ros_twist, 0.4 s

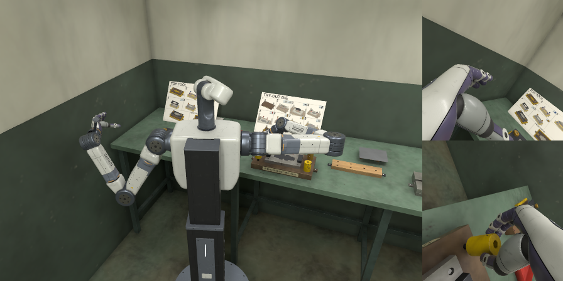R 412 -253 105, 33 13 -94, -21 98 6, 29, tips 15 25 124, 24 68 125, 6 69 126, -10 43 56, -22 42 51. L 269 518 355, 84 -49 -23, -54 -79 -28, 96, tips 15 12 123, 21 -106 124, 4 -106 125, -13 -107 122, -28 -104 102. Base. Camera -1170 -144 1075, 86 9 -50, 9 -100 -3

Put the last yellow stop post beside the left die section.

right_twist: {linear: {x: 0.001, y: -0.001, z: -0.045}, angular: {x: 0.00, y: 0.00, z: 0.00}}
right_gripper: {position: 0.014}
right_thumb: {thumb_x: 0.000, thumb_y: 0.000, thumb_z: 0.000}
right_index: {index_x: 0.000, index_y: 0.000, index_z: 0.000}
right_middle: {middle_x: 0.000, middle_y: 0.000, middle_z: 0.000}
right_ring: {ring_x: 0.000, ring_y: 0.000, ring_z: 0.000}
right_little: {little_x: 0.000, little_y: 0.000, little_z: 0.000}
left_twist: {linear: {x: 0.000, y: 0.000, z: 0.000}, angular: {x: 0.00, y: 0.00, z: 0.00}}
left_gripper: {position: 0.096}
left_thumb: {thumb_x: 0.000, thumb_y: 0.000, thumb_z: 0.000}
left_index: {index_x: 0.000, index_y: 0.000, index_z: 0.000}
left_middle: {middle_x: 0.000, middle_y: 0.000, middle_z: 0.000}
left_ring: {ring_x: 0.000, ring_y: 0.000, ring_z: 0.000}
left_little: {little_x: 0.000, little_y: 0.000, little_z: 0.000}
cmd_vel: {linear: {x: 0.000, y: 0.000}, angular: {z: 0.000}}
